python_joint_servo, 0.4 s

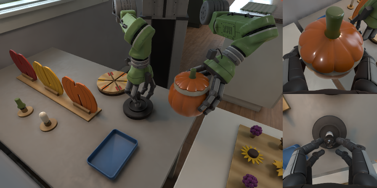R joints -17 -15 42 72 138 122 21, 436 -85 85, 0 0 -100, -69 72 0, 31, tips 19 -23 147, 18 24 147, -18 23 146, -18 -23 147. L joints 8 -17 41 79 75 -106 55, 510 90 172, 29 -63 -72, -90 -43 0, 122, tips 19 70 147, 18 -69 147, -18 -67 147, -18 68 147. Torso joints 797. Base. Camera 923 -36 528, -75 -7 -66, -9 100 0
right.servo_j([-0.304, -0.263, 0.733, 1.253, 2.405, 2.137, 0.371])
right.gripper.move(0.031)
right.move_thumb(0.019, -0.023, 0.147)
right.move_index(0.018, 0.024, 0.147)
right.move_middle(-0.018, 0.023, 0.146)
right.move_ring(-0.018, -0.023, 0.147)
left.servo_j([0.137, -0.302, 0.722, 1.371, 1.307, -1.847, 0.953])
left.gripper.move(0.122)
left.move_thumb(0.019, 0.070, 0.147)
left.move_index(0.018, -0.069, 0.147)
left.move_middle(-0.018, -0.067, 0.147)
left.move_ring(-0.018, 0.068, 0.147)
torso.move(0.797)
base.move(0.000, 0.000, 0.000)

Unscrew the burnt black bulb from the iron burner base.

right.servo_j([-0.262, -0.213, 0.626, 1.335, 2.384, 2.175, 1.206])
right.gripper.move(0.032)
right.move_thumb(0.019, -0.024, 0.147)
left.servo_j([0.139, -0.305, 0.725, 1.374, 1.311, -1.851, 0.955])
left.gripper.move(0.108)
left.move_thumb(0.016, 0.051, 0.151)
left.move_index(0.020, -0.021, 0.148)
left.move_middle(-0.016, -0.029, 0.149)
left.move_ring(-0.016, 0.023, 0.149)
